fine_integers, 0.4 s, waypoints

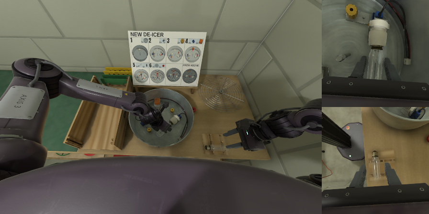R 275 -290 156, 0 38 -93, 100 0 0, 43. L 376 -23 42, 11 -40 -91, -69 -69 22, 41. Base. Camera 123 2 686, 51 2 -86, 3 -100 0
27489,-29004,15601,-20088,-20117,-3900,4268,37587,-2329,4177,25879,-10033,3663,4068,0,0,0

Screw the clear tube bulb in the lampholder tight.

27447,-29231,15535,-20091,-20108,-3898,4268,37833,-2346,4264,21904,-7090,558,2768,-14,-8,0
